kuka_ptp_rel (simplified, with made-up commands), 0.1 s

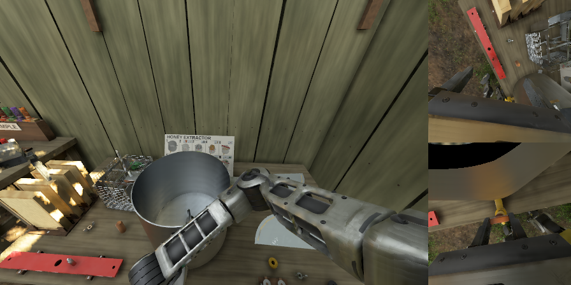R joints 62 2 -110 98 -133 84 -49, 306 34 114, 23 -10 -97, -41 -91 0, 39. L joints 109 42 -123 57 -67 82 -142, 558 386 369, 0 0 -100, 50 -87 0, 110. Torso joints 471. Base. Head -20 32. Camera 124 -31 686, 79 -29 -53, -35 -94 0

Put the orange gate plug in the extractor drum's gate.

R: PTP_REL {A1 -0.35, A2 -0.13, A3 -0.32, A4 -0.60, A5 -0.31, A6 -0.46, A7 -0.05}
R: GRIP(28.8)
